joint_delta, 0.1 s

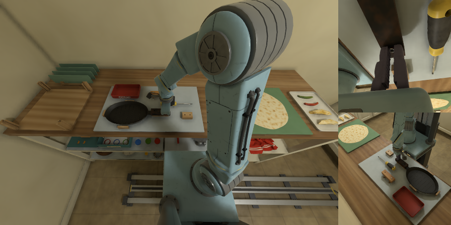R joints -33 17 0 127 -10 42 113, 381 203 72, 0 0 -100, 100 -4 0, 7. Torso joints 476. Camera 11 185 591, 55 1 -83, 1 -100 0

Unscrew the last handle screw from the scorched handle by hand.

R569502587499456502263493 T499
